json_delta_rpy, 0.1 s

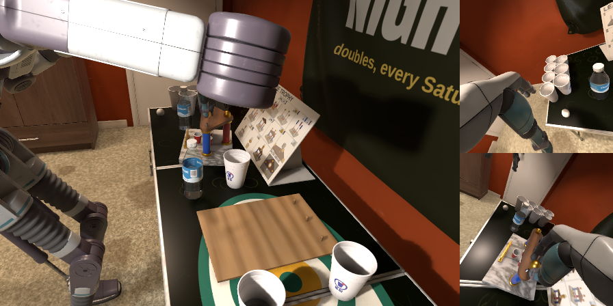R 539 93 221, 1 2 -100, 34 94 2, 18, tips 22 38 153, 33 76 154, 8 77 155. L 314 581 284, 2 2 -100, -87 -50 -3, 119, tips 21 14 152, 30 -130 154, 6 -130 154. Base. Camera 333 -846 624, 26 81 -52, 96 -28 5

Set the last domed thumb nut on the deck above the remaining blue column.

{"right": {"position": {"x": -0.9, "y": 0.3, "z": -4.8}, "grip": 0.02}}
